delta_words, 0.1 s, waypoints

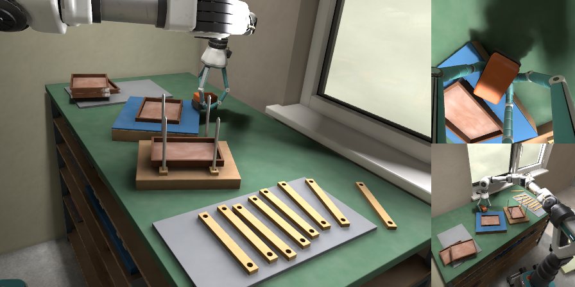R 2 433 1165, -11 99 4, 47 9 -88, 37, tips 0 -40 198, 6 17 194, -5 17 193. Base. Camera 1290, 4 44 90, 100 -8 0

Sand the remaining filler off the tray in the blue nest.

R right 10 near 3 cw 1 close 15t500534491i489480493m510480493 B500500500
